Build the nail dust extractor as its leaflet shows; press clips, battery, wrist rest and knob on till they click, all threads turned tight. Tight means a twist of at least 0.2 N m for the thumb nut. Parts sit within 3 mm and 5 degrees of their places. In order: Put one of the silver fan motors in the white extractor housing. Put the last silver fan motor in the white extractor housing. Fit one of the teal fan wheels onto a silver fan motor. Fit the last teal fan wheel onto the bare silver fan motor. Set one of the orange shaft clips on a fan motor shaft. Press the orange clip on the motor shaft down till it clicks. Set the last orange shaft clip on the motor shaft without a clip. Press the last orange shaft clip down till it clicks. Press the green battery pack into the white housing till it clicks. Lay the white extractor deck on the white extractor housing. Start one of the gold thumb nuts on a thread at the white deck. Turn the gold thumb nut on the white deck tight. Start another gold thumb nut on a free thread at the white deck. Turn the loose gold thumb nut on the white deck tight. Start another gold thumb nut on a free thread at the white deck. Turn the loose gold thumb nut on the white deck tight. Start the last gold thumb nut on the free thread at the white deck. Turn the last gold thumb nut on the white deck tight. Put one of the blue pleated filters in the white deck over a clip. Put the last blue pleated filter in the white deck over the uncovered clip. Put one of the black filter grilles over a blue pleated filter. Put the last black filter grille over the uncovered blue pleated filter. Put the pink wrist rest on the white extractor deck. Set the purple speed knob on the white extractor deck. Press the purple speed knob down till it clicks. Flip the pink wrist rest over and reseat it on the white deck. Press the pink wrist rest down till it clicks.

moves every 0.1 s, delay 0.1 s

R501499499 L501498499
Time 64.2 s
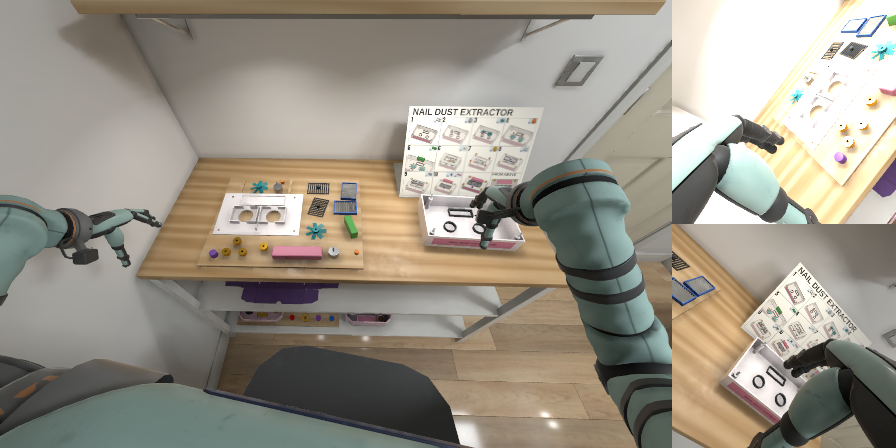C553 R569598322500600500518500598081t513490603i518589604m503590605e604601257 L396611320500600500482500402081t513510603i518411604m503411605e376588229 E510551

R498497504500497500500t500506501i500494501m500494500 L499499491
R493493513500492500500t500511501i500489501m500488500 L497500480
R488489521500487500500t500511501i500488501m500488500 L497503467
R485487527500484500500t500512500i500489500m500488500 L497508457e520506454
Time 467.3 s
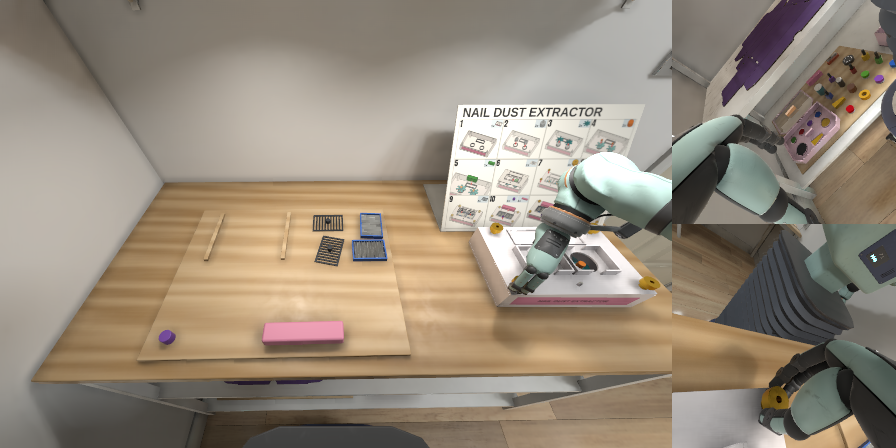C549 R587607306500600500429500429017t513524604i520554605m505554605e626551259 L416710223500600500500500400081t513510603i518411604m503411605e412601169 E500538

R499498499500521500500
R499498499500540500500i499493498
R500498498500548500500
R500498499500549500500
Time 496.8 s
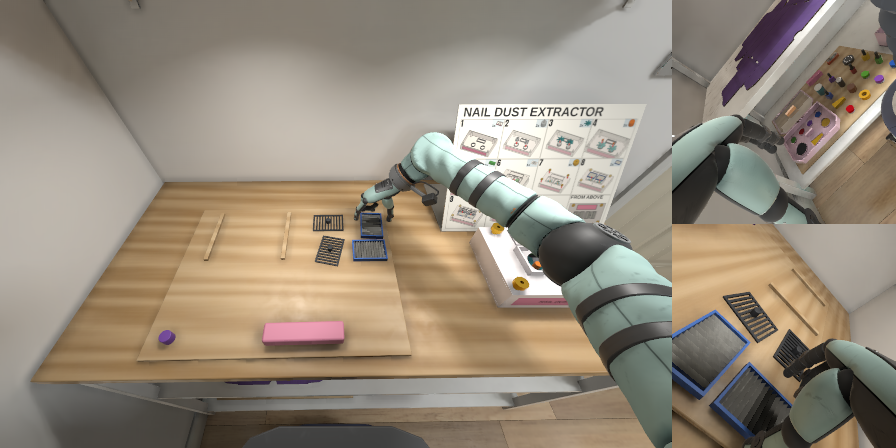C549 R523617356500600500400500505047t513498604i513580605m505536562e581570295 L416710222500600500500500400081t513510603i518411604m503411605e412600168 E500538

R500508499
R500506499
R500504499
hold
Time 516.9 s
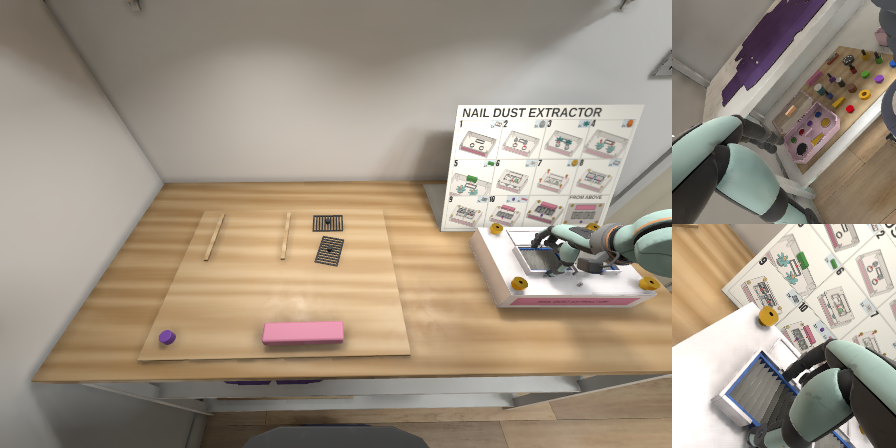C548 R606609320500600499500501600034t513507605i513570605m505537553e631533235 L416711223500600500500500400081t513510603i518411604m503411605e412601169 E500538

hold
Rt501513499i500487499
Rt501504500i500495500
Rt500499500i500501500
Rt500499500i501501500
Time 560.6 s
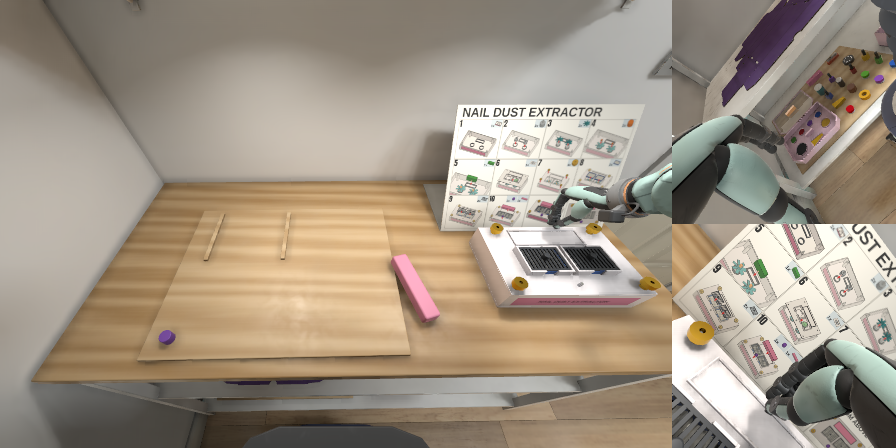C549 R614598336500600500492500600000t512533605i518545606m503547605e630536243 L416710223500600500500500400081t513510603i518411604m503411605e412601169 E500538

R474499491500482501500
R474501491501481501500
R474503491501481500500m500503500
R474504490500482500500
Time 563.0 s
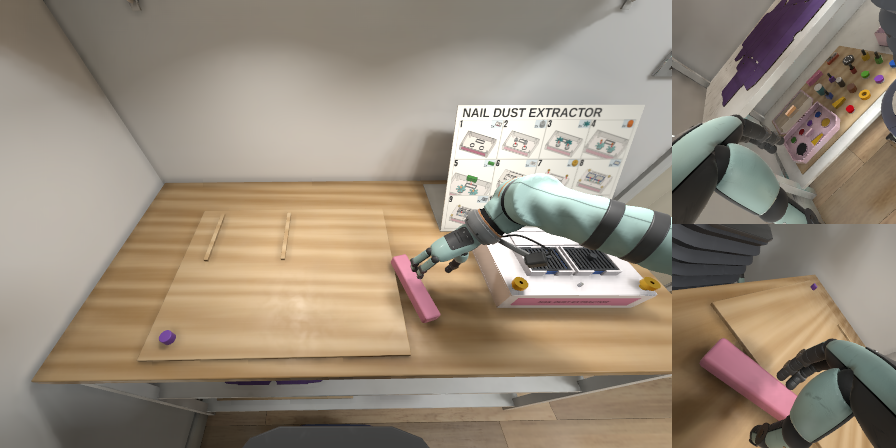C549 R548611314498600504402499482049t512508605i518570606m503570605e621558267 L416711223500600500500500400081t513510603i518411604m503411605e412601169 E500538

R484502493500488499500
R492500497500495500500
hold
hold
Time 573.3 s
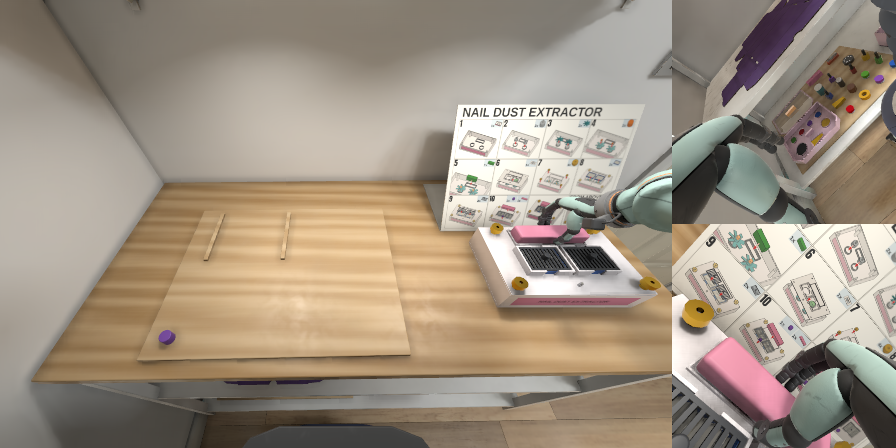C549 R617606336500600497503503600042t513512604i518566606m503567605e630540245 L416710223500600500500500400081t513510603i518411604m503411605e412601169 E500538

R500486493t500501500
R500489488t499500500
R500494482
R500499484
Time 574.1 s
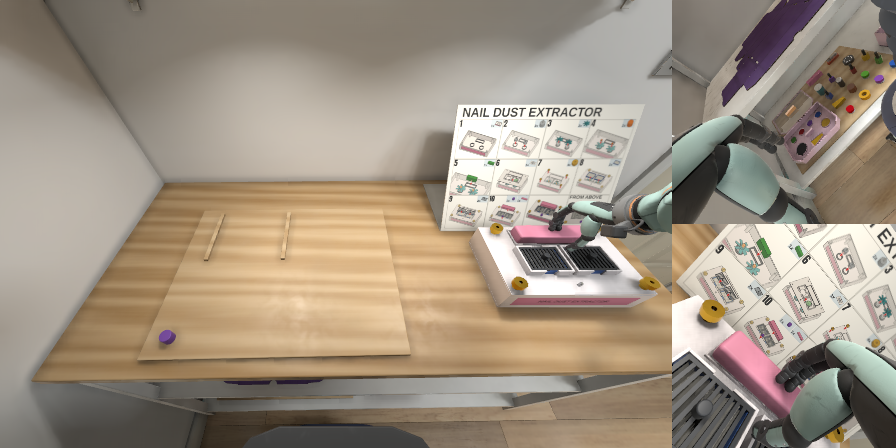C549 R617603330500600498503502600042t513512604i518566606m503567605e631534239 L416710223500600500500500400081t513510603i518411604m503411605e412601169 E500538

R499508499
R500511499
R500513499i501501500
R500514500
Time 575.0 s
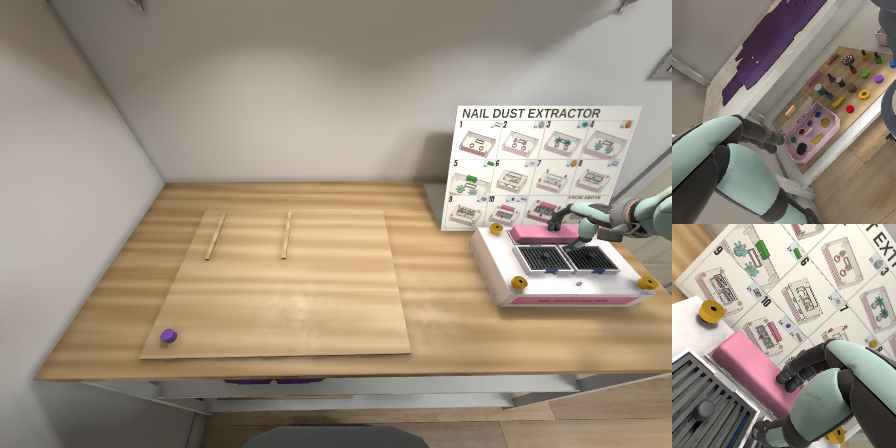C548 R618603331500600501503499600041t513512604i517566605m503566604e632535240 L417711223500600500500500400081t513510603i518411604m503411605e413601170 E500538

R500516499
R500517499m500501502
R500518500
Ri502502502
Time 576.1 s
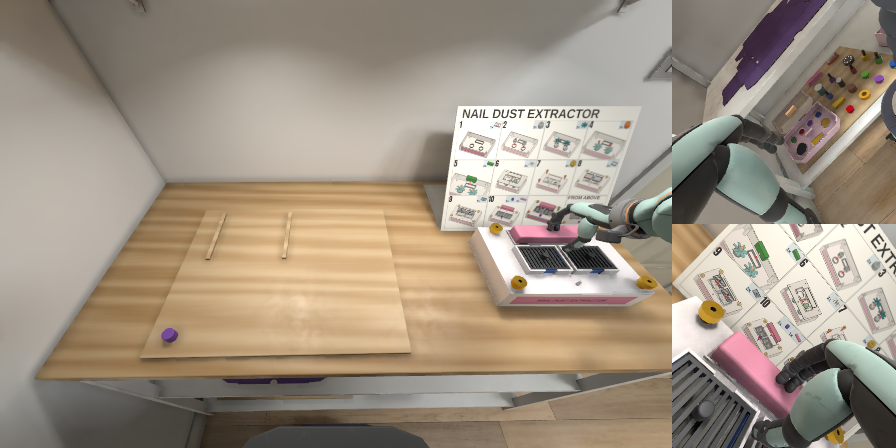C548 R618603331501600503504497600041t513512604i517566605m504566605e632535241 L417711224500600500500500400081t513510603i518411604m503411605e413601171 E500538

R500522500m500502502
hold
Ri502504501
Ri502505501
Rm500503502
R500523500
hold
hold
Ri503506501
Rm500504502
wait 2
R500510500m499504502
R500498500i503506501
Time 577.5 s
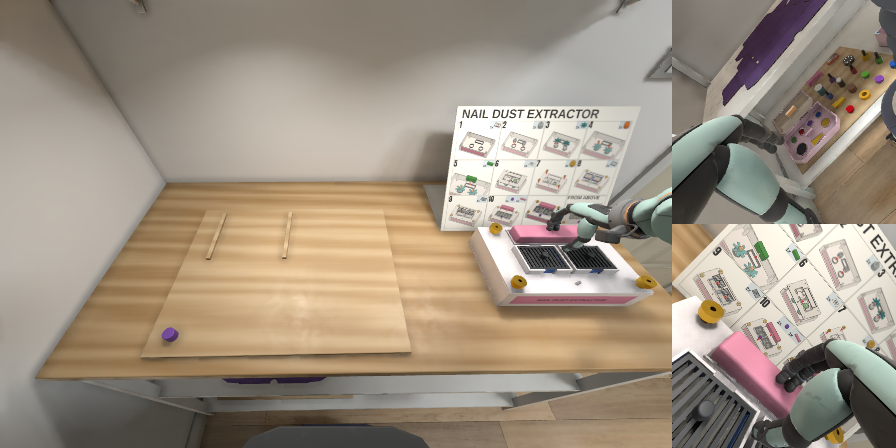C548 R618604332501600503504497600041t513512604i518566605m504566605e632535241 L417711224500600500500500400081t513510603i518411604m503411605e413601171 E500538

R500492501i502505501
R500488500i500501500
R498483498i498496499m500498499
R498482497
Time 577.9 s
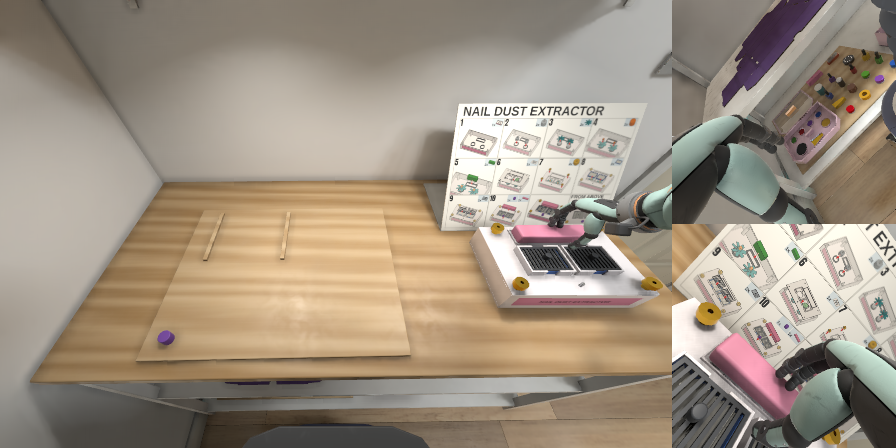C549 R617600329500600498503502600046t513512604i520572606m503570607e630533238 L416710222500600500500500400081t513510603i518411604m503411605e412600168 E500538

R499489498i498496499
Rm501498499
hold
hold
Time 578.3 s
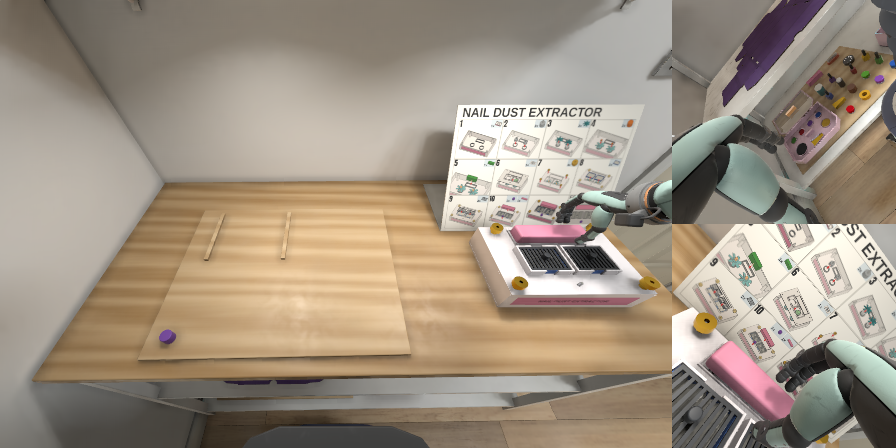C548 R618596329500600498503502600042t512512604i518567605m503567606e630532238 L416710223500600500500500400081t513510603i518411604m503411605e412601169 E500538

hold
R499498499
Ri500501500
Rt500495501i499507502m500492497
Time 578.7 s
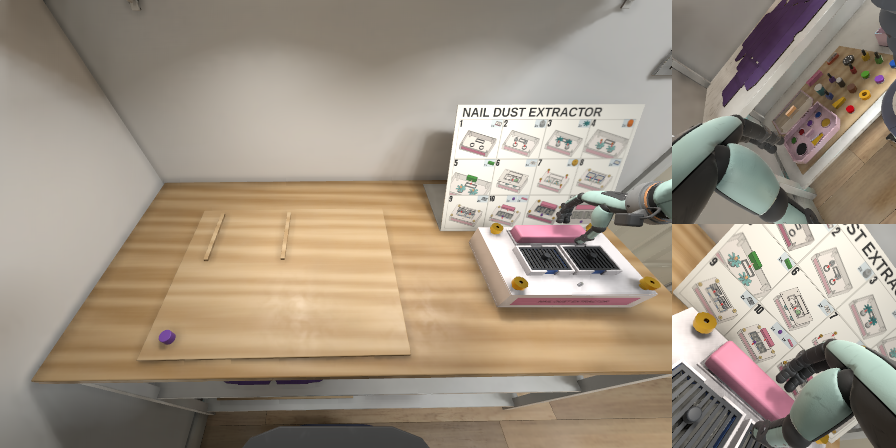C549 R617596330500600497503503600042t512512604i518566605m504566605e630532238 L416710223500600500500500400081t513510603i518411604m503411605e412601169 E500538

Rt500487501i497515501m500478484
Rt500481499i496519499m501473468
Rt500483498i496515497m501480464
Rm501491474
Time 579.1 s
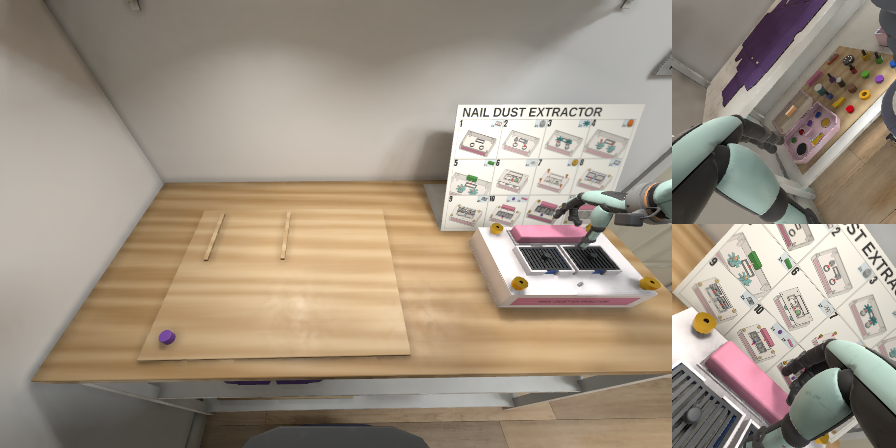C549 R617596330500600497503503600052t512498605i514584606m504541582e630532238 L416710223500600500500500400081t513510603i518411604m503411605e412601169 E500538

Rm500499489
Rm500499495
hold
hold
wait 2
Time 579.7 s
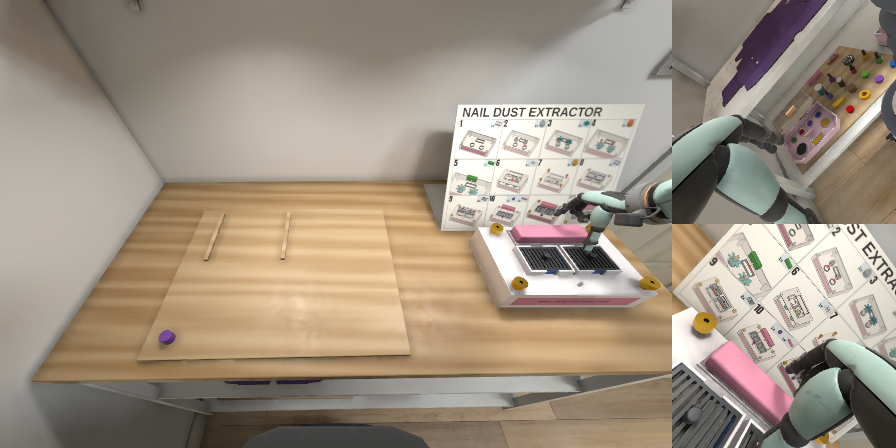C549 R617596330500600497503503600059t512490603i513586605m505536562e630532238 L416710223500600500500500400081t513510603i518411604m503411605e412601169 E500538

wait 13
R488499500500498500500t500508501i500495500
R474500500500495500500t500514501i500490500
R462501500500492499500t500515501i500489500
R453502500500490500500t500512500e499505512
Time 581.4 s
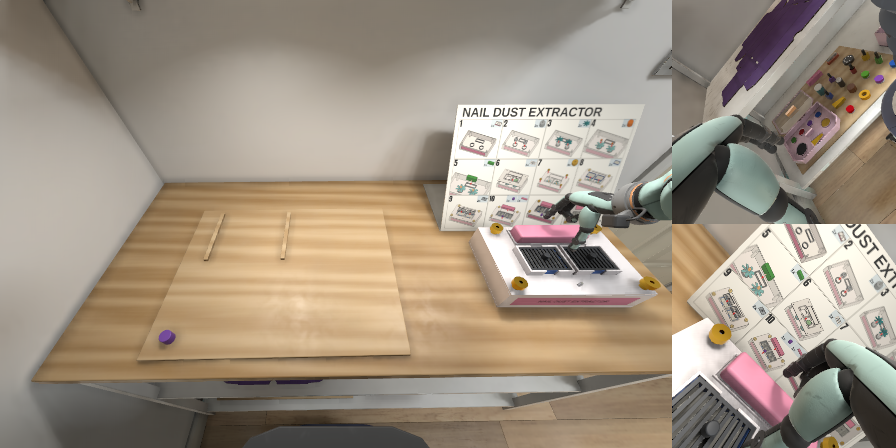C549 R610597330501600497498503600045t512500605i513578606m505536562e630533239 L416710223500600500500500400081t513510603i518411604m503411605e412601169 E500538

R449502500500490501500t500511500i500492499
R447502501500489501500t500511500i500489500
R446503500500489500500t501507500i501492500
R447503500501489500500t500499500i500499500
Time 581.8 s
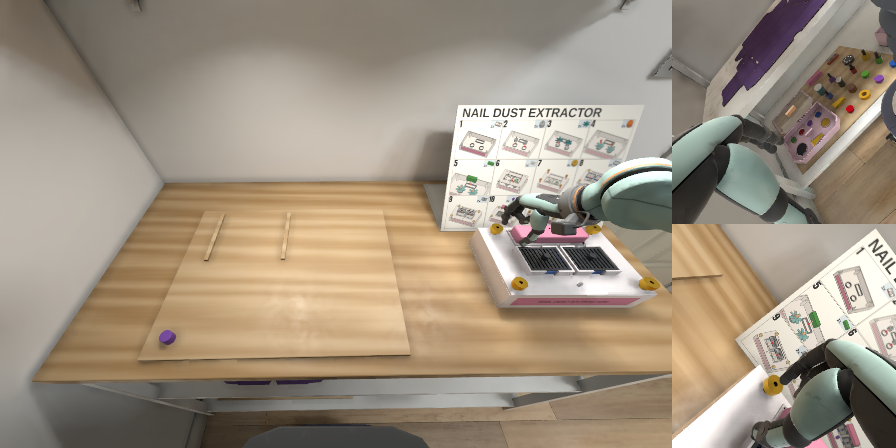C548 R588599331501600497482503598026t512513605i513567605m505536562e630537246 L416711223500600500500500400081t513510603i518411604m503411605e412601169 E500538

R447503500500489501500t500502500i500497500
R446502500500489501500t500505499i500493499
R447502500500489500500t502519496i502480496m501500498
R447503500500489501500t500501500i500499500m500501500
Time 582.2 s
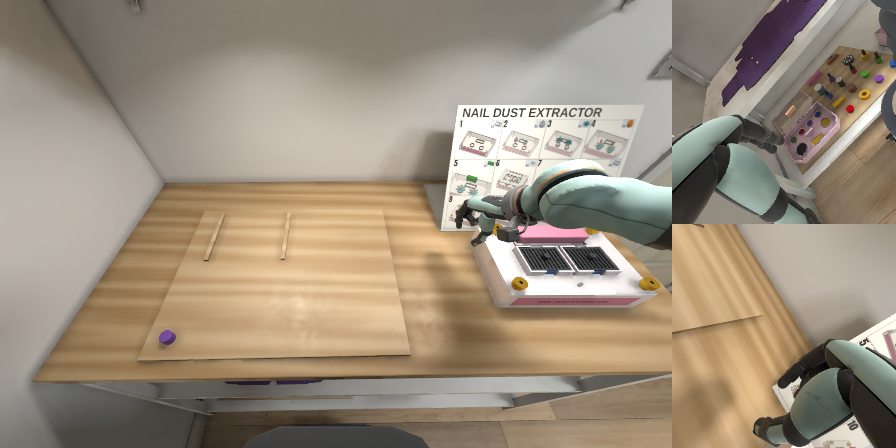C548 R564601331501600498466502594019t513516604i513561605m505536562e626545258 L416711223500600500500500400081t513510603i518411604m503411605e412601169 E500538

R447503500500489501500i499505501
R447502498501489500500m500500501
R447502495501489501500
R447503493500489501500
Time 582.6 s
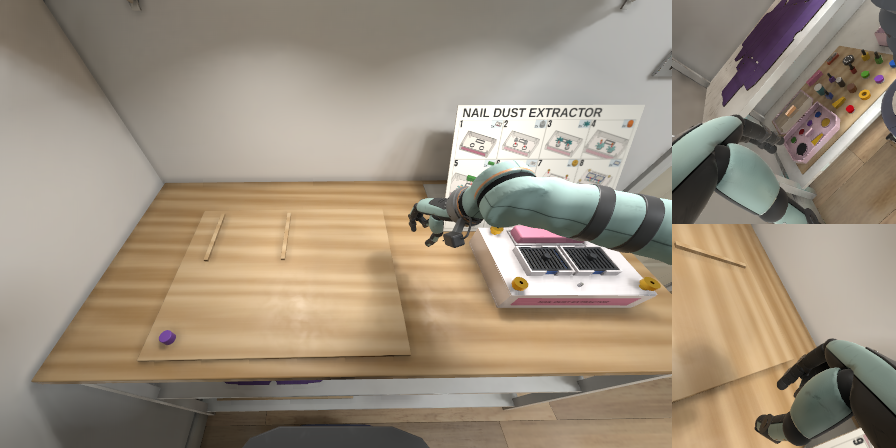C549 R541603331501600498451502587020t513517605i513562605m505537562e617552272 L416711223500600500500500400081t513510603i518411604m503411605e412601169 E500538

R448503491500490501500
R449503489501489500500
R449503486500489500500e468508524
R450502483500489501500e467507522
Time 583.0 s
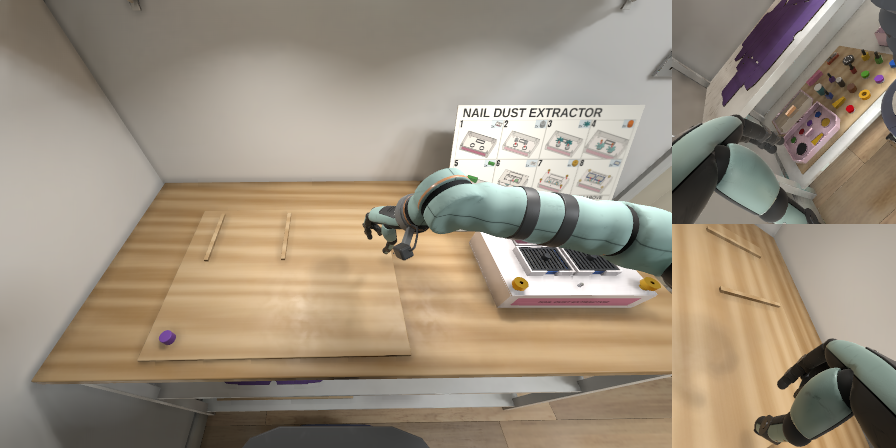C549 R518605327502600499437502578021t513516605i513562605m505536562e605558285 L416711223500600500500500400081t513510603i518411604m503411605e412601169 E500538

R451502481500489501500
R451503479500489501500
R452503479501489501500
R452503478501489501500
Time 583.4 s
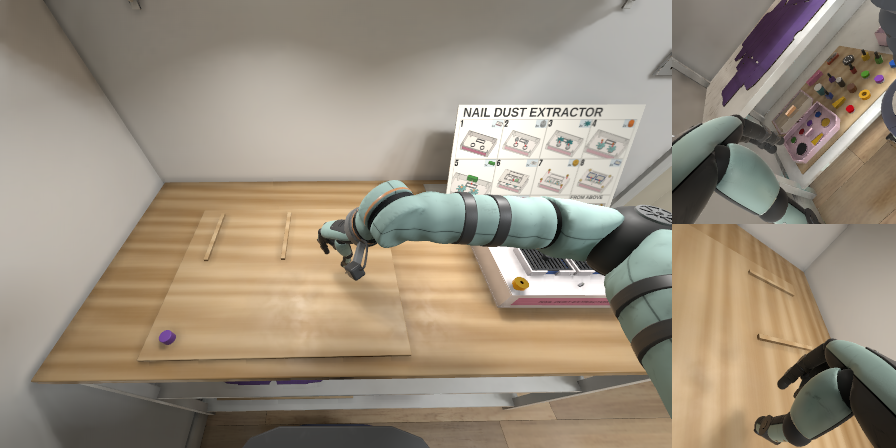C549 R496606319501600499425502566021t513516605i513563605m505536562e589561294 L416710223500600500500500400081t513510603i518411604m503411605e412601169 E500538

R452503478500490501500
R452502478500490501500
R453502478500489501500
R453503478500489501500
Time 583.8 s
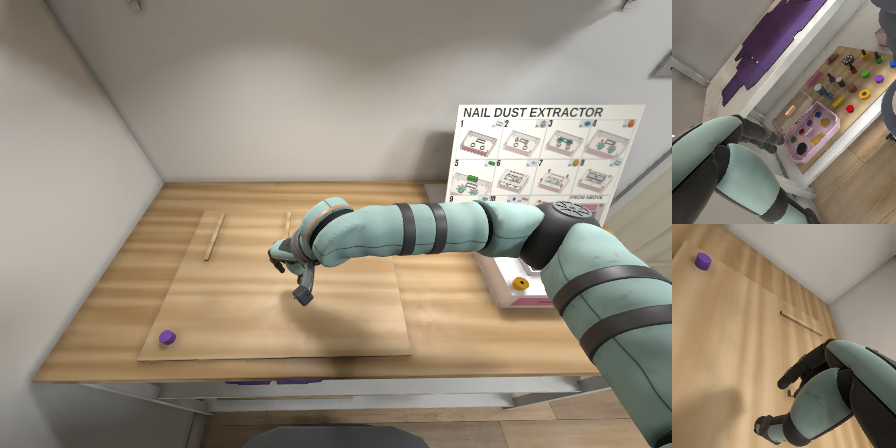C549 R475608310501600499415501553021t513516605i513563605m505536562e571565299 L416710223500600500500500400081t513510603i518411604m503411605e413601169 E500538

R453503479501489501500
R453503478501489501500
R452502478500489501500
R452502479500489501500
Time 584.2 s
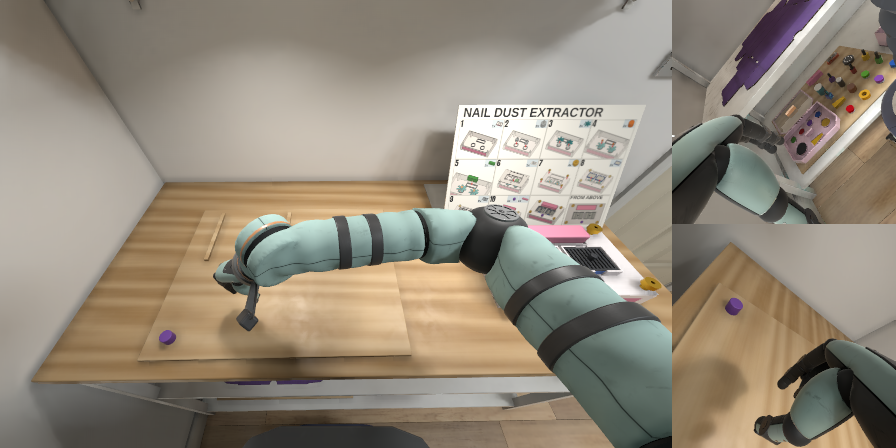C549 R453610300501600499408501538021t513516605i513563605m505536562e551567299 L416711223500600500500500400081t513510603i518411604m503411605e413601169 E500538

R453502479501490501500
R454502479501490501500
R458502481501490501500e459492485
R463502483500491501500e464484486
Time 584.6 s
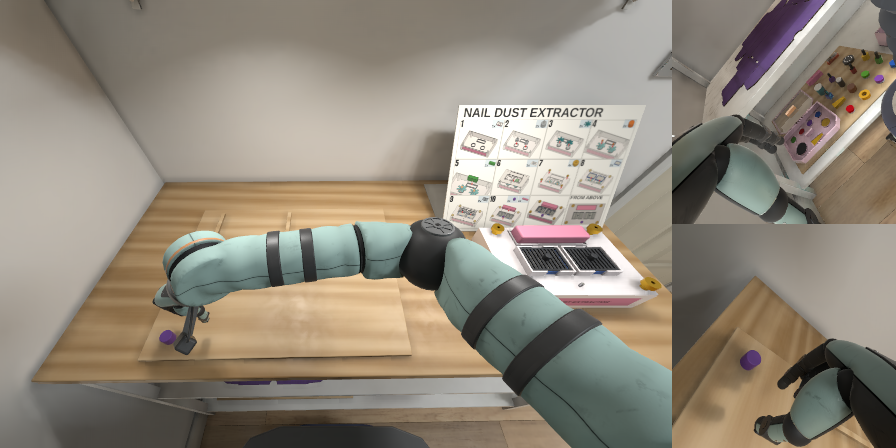C549 R432612291501600500403501523021t513516605i513563605m505536562e530567294 L417711223500600500500500400081t513510603i518411604m503411605e413601169 E500538

R471501487500494502500e471485488
R480499491500496502500e480497489
R490498496e490504493
hold
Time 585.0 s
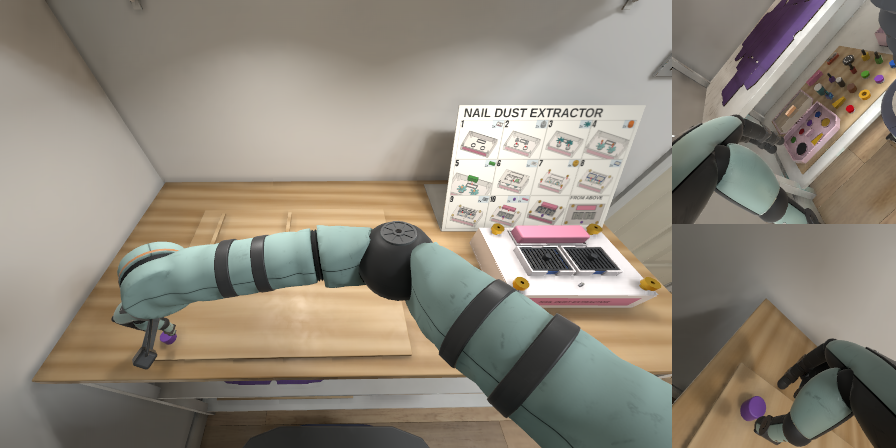C549 R421613286500600500401500514021t513516605i513563605m505536562e518562289 L417711223500600500500500400081t513510603i518411604m503411605e413601169 E500538

hold
hold
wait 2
R502499499
hold
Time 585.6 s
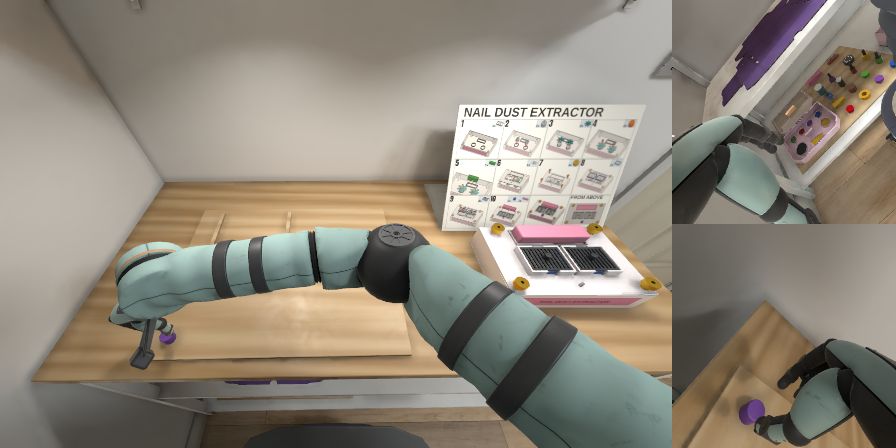C549 R420613287500600500401500514021t513516605i513563605m505536562e517563288 L417710223500600500500500400081t513510603i518411604m503411605e413601169 E500538

R502498500
hold
hold
hold
R501503499
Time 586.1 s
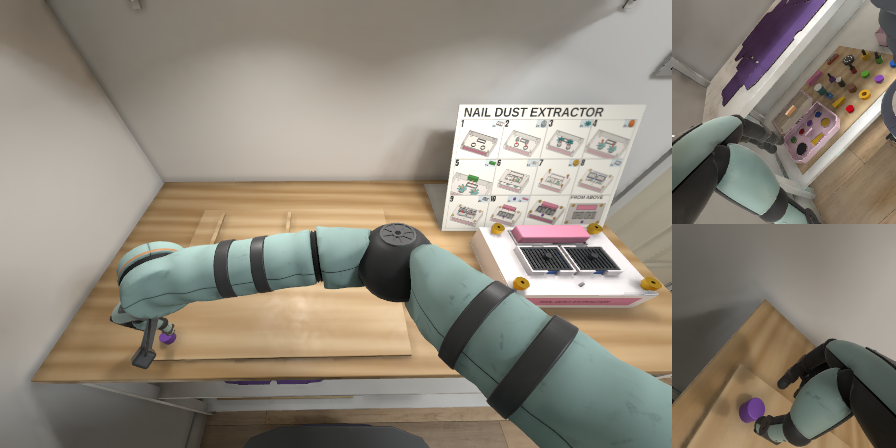C549 R421613287500600500401500514021t513516605i513563605m505536562e517563288 L417710223500600500500500400081t513510603i518411604m503411605e413601169 E500538

R501507499e498499498
R501510499501499500500e497498498
R501511499e497500498
R501510499500500500500e498503498
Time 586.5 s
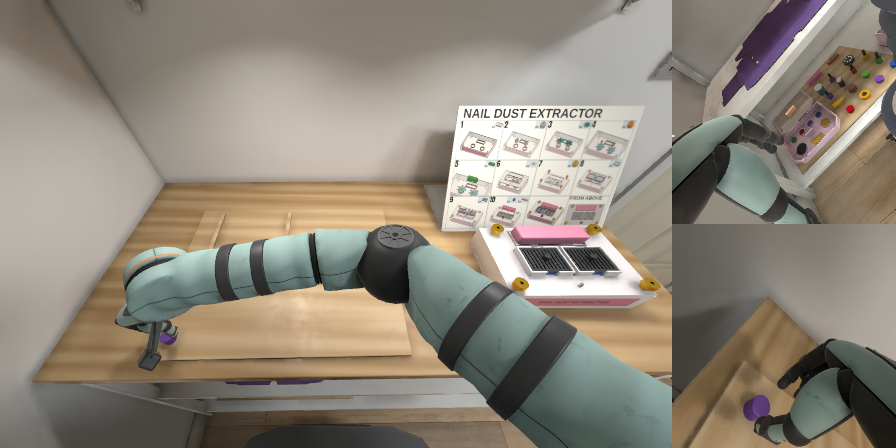C548 R421617287500600500401500513021t513516605i513563605m505536562e517563288 L417711223500600500500500400081t513510603i518411604m503411605e413601169 E500538

R501508499
R501506499
R501504499
R501502499
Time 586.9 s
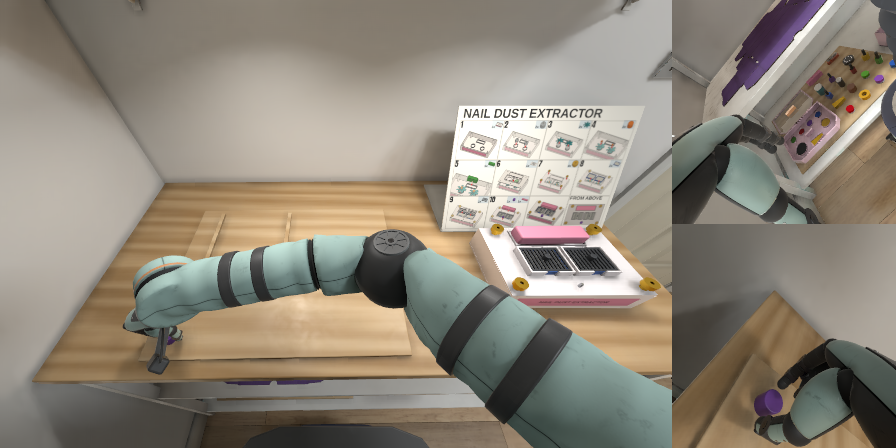C548 R421621287500600500401500513021t513516605i513563605m505536562e516565287 L417711223500600500500500400081t513510603i518411604m503411605e413601169 E500538

hold
hold
hold
Rt500507500i500495500
hold
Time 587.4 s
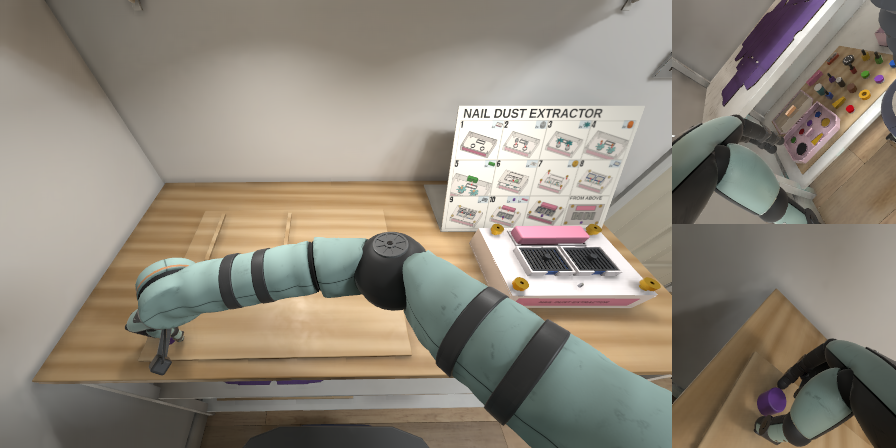C548 R421622287500600500401500513021t513516605i513562605m505536562e516565287 L417711223500600500500500400081t513510603i518411604m503411605e413601169 E500538

Ri500495500
Rt500505500i500495500
Rt500504500i500495500
Rt500504500i500495500
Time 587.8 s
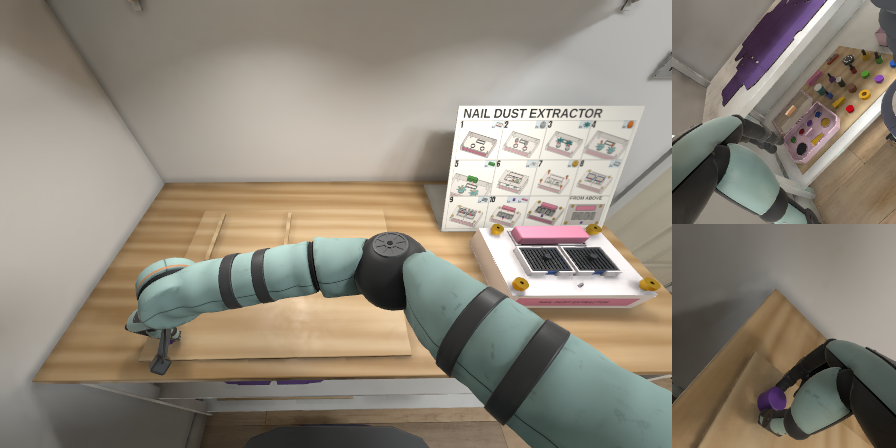C548 R421622287500600500401500513010t513523605i513556605m505536562e516565287 L417711223500600500500500400081t513510603i518411604m503411605e413601169 E500538

Rt500502499i500497499
Rt501507498i501493498m500500499
Rt501512496i502488496m500500497
Rt501514496i502487496
R504494500t501514496m500500497
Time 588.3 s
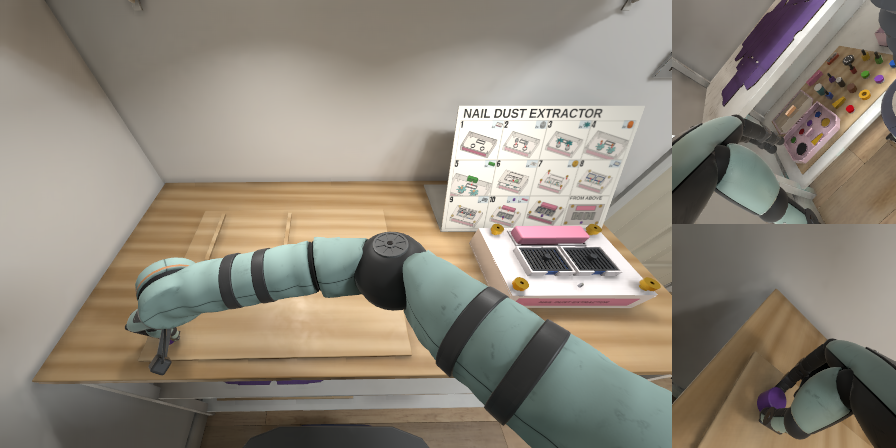C548 R421622287500600500401500513008t513525604i513554605m505536561e516565287 L417711223500600500500500400081t513510603i518411604m503411605e413601169 E500538

R510486502i502487496m500500497e507487509
R520482507500504500500e517482515
R532483513500510500500m500500497e528484519
R541487516500515500500e535486520
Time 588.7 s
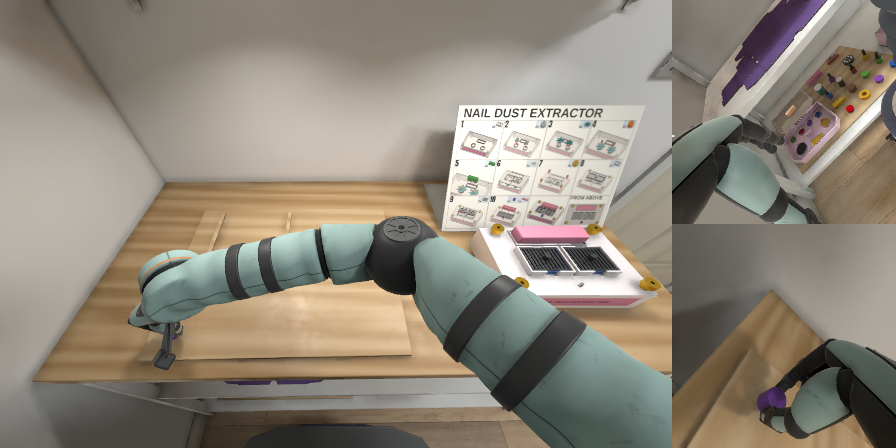C548 R425617289500600501401500516007t513525604i513554605m505536557e521561291 L417711223500600500500500400081t513510603i518411604m503411605e413601169 E500538

R545491517500518500500
R546493518499519499500m500500498
R545494519499519499500
R546495519500519499500
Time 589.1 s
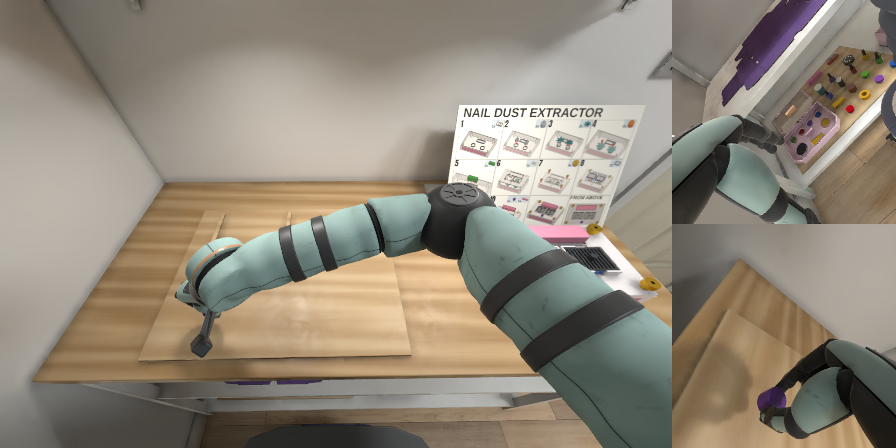C549 R443613296500600500408500540007t513525604i513554605m505536555e537555299 L416711223500600500500500400081t513510603i518411604m503411605e413601169 E500538

R546495519500520499500m500501499
R546495518500520499500
R547495519500519499500
R547495519500519500500
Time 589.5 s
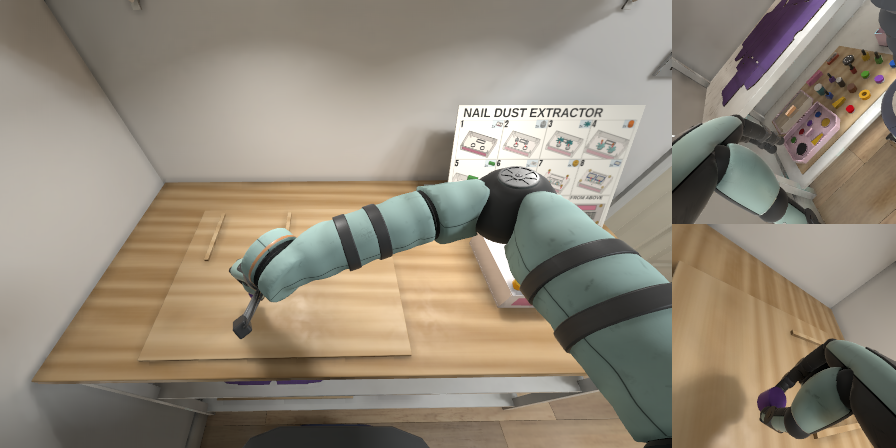C549 R463611305500600500424500565008t513525604i513554605m505537554e553553302 L416711223500600500500500400081t513510603i518411604m503411605e413601169 E500538

R546495519500519500500
R546495519500519499500
R546496519500520499500
R546496519500520499500e530489494
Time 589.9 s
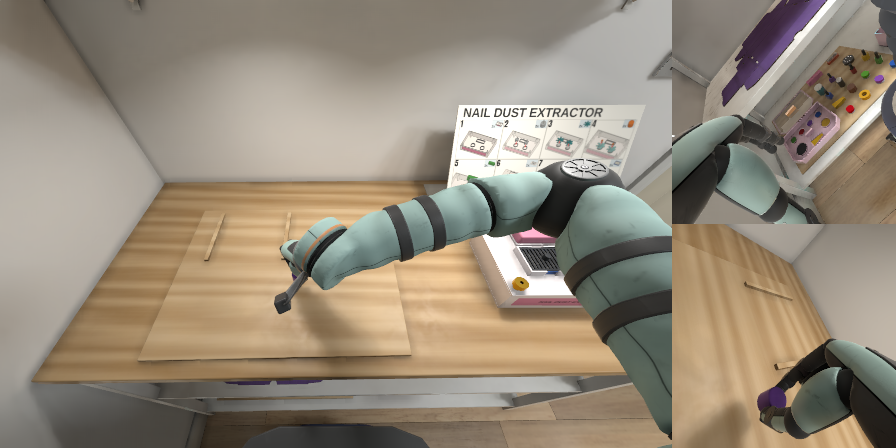C549 R483610313499600500445499584008t513525604i513554605m505537553e569550301 L416711223500600500500500400081t513510603i518411604m503411605e412601169 E500538

R547495519500519499500e529488493
R547495518500519499500
R547495517499520499500
R547494515500520499500
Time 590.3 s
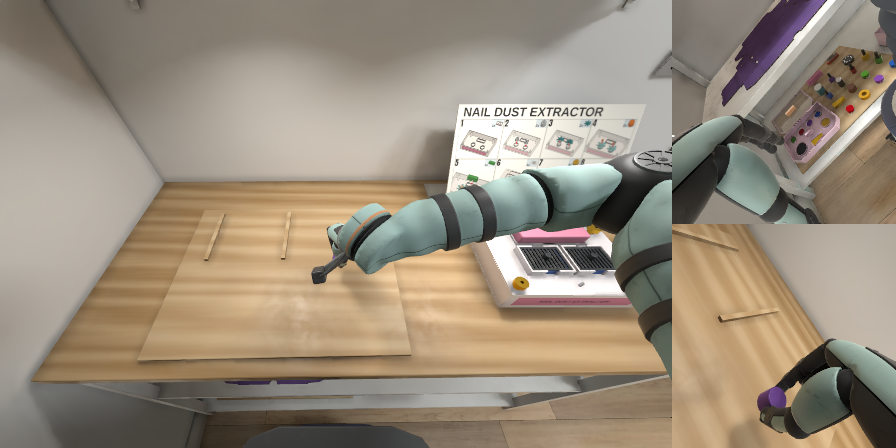C549 R503608321500600500472500596008t513525604i513554605m505537553e583545298 L416710222500600500500500400081t513510603i518411604m503411605e412600169 E500538

R548495511500519499500
R549495507500519500500
R549495504500519500500
R549495501500519499500
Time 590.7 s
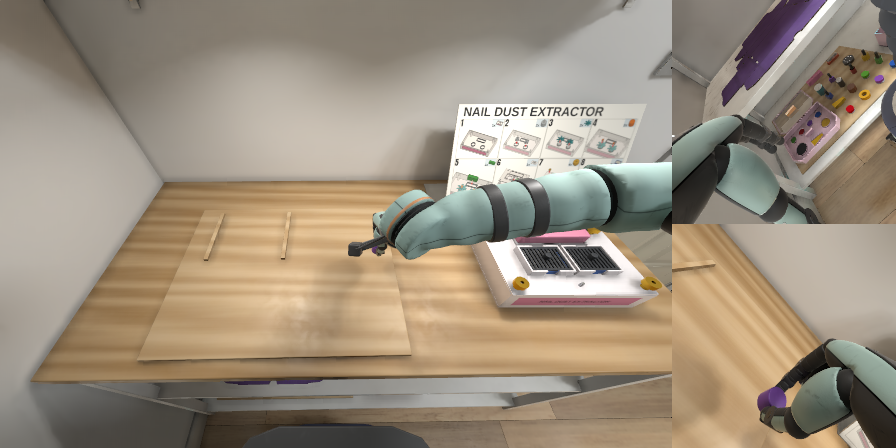C549 R524606327500600500501500600008t513525604i513554605m505537553e595542292 L416710222500600500500500400081t513510603i518411604m503411605e412600169 E500538

R549495498500519499500
R548494494500519499500
R548494490500519499500e522488478
R548495488499519499500e522488476
